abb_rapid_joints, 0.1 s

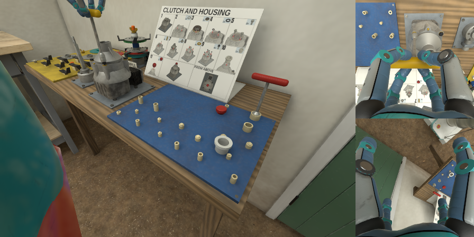R joints 121 70 -77 96 127 -109 -32, 383 -249 1301, 0 0 -100, 0 100 0, 126, tips 0 -73 123, 72 0 123, 0 72 123, -72 0 123. L joints 52 121 -61 111 -69 76 150, 295 566 1064, 0 1 -100, -81 59 1, 18, tips 0 15 122, 16 0 122, 0 -17 122, -16 0 122. Torso joints 482. Base. Head 47 37. Camera 135 64 1088, 54 58 -61, 73 -68 0
T_ROB_R: MoveAbsJ [121.3,70.2,-77.5,95.6,126.6,-109.2,-32.3], vmax, fine, tool0;
T_ROB_R: g_MoveTo 126.1;
T_ROB_R: Set_thumb [0.0,-72.6,123.2];
T_ROB_R: Set_index [72.4,0.0,123.3];
T_ROB_R: Set_middle [0.0,72.4,123.3];
T_ROB_R: Set_ring [-72.4,0.0,123.3];
T_ROB_L: MoveAbsJ [51.8,120.8,-61.3,111.3,-68.7,75.9,149.8], vmax, fine, tool0;
T_ROB_L: g_MoveTo 18.4;
T_ROB_L: Set_thumb [0.0,15.2,122.0];
T_ROB_L: Set_index [15.8,0.0,122.1];
T_ROB_L: Set_middle [0.0,-16.6,121.9];
T_ROB_L: Set_ring [-15.7,0.0,121.8];
Set_torso [481.6];
Set_base [0.0,0.0,0.0];
Set_head [47.2,37.4];

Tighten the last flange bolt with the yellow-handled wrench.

T_ROB_L: MoveAbsJ [51.6,120.7,-61.6,111.6,-68.9,75.3,150.0], vmax, fine, tool0;
T_ROB_L: g_MoveTo 3.8;
T_ROB_L: Set_thumb [-2.0,-1.8,112.1];
T_ROB_L: Set_index [-2.1,6.0,112.2];
T_ROB_L: Set_middle [-8.0,3.5,110.8];
T_ROB_L: Set_ring [8.4,5.0,106.8];
Set_base [-0.3,0.1,0.0];
Set_head [47.1,37.4];
